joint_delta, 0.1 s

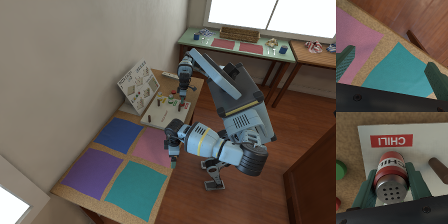R joints 134 54 -92 135 -80 90 -89, 371 -204 873, -1 0 -100, 17 99 0, 42. L joints 0 126 41 105 119 -84 36, 484 353 973, 0 0 -100, 0 100 0, 110. Torso joints 300. Base. Camera 546 836 1749, -5 -72 -69, -100 4 3

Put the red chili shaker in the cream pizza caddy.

R492501496502489495501490 B500500500
